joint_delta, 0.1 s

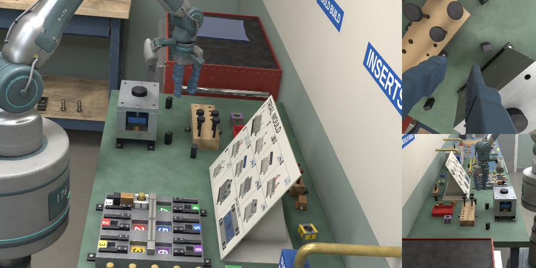R joints -51 34 99 0 48 -77, 386 437 166, 0 0 -100, -79 -62 1, 31. Torso joints 276. Base. Camera 658 -1260 967, -10 87 -48, 98 17 11

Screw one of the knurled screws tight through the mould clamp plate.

R533550430495515386500 B500500500
